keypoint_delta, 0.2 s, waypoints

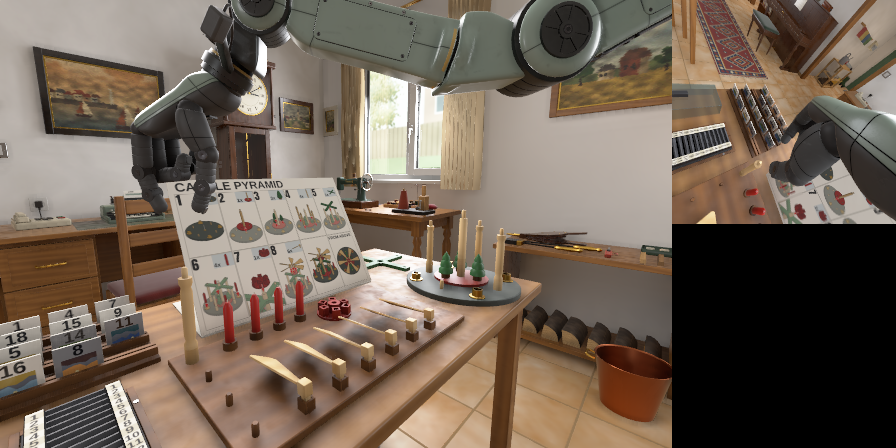R -209 31 416, 0 100 0, -99 0 16, 22, tips 20 28 149, 20 85 150, 8 53 89, -13 48 80. Camera 273, 0 16 99, 100 1 0

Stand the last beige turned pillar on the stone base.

R500527500495501501504501499t500500500i500500500m500501500r500500500
